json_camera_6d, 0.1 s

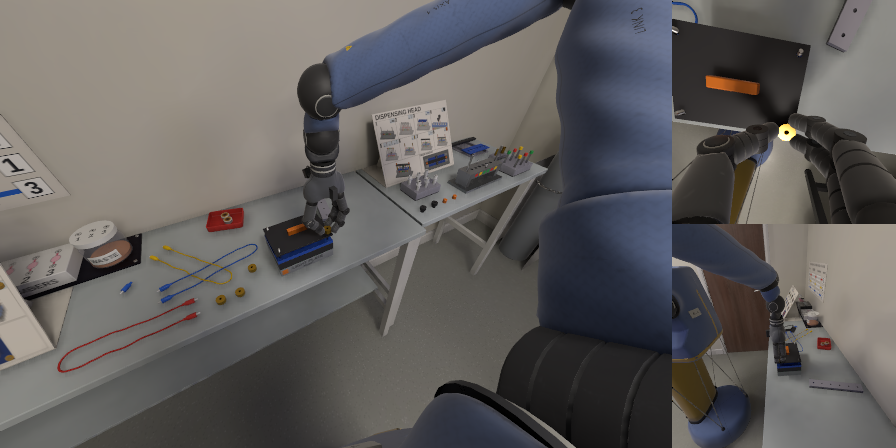R -29 7 701, 1 74 67, 81 -39 43, 13, tips 0 -18 176, 15 15 178, -15 19 179. Base. Camera 591, 0 -75 -66
{"arm": {"position": [-0.029, 0.007, 0.701], "rotation": [-0.581, -0.540, 0.609, 0.814, -0.394, 0.427], "gripper": 0.013, "thumb": [0.000, -0.018, 0.176], "index": [0.015, 0.015, 0.178], "middle": [-0.015, 0.019, 0.179]}, "base": [0.000, 0.000, 0.000]}

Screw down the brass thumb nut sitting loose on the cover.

{"arm": {"position": [-0.029, 0.007, 0.702], "rotation": [-0.212, -0.648, 0.732, 0.977, -0.149, 0.152], "gripper": 0.000, "thumb": [0.000, -0.010, 0.173], "index": [0.015, 0.010, 0.176], "middle": [-0.015, 0.008, 0.175]}, "base": [0.000, 0.000, 0.000]}
